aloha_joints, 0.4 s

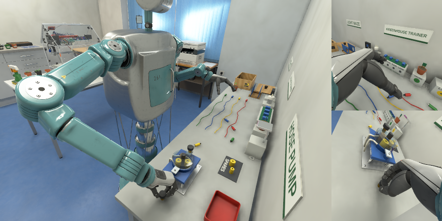R joints 56 77 -90 98 111 -25 -53, 390 -365 33, 0 0 -100, 64 77 0, 20, tips 15 29 124, 24 64 125, 6 65 125. L joints -24 23 20 144 13 -56 79, 396 343 202, 66 -40 -63, -59 -80 -11, 96, tips 15 12 123, 21 -106 124, 4 -106 125. Torso joints 389. Base. Camera 572 -658 575, -46 74 -49, 83 55 4
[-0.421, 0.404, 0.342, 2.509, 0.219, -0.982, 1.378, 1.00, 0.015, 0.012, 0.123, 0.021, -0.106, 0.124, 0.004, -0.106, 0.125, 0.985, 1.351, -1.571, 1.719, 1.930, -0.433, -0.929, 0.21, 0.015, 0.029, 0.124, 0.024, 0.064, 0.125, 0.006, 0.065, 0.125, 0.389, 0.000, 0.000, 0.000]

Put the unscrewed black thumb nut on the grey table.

[-0.421, 0.404, 0.342, 2.509, 0.219, -0.982, 1.378, 1.00, 0.015, 0.012, 0.123, 0.021, -0.106, 0.124, 0.004, -0.106, 0.125, 0.982, 1.349, -1.571, 1.717, 1.930, -0.431, -0.930, 0.27, 0.015, 0.026, 0.124, 0.024, 0.067, 0.125, 0.006, 0.067, 0.125, 0.389, 0.000, 0.000, 0.000]
